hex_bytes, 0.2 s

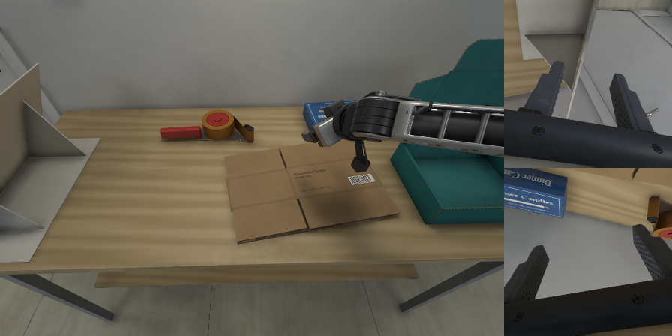R 173 376 466, -10 66 74, -86 32 -39, 90. L -546 265 406, -45 85 26, -89 -46 -2, 50. Base. Head 0 49. Camera 562, 0 75 66, 100 0 0

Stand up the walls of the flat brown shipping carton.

A4393893C6D6A3B9CD2E98008008008008008008C1800800800800800
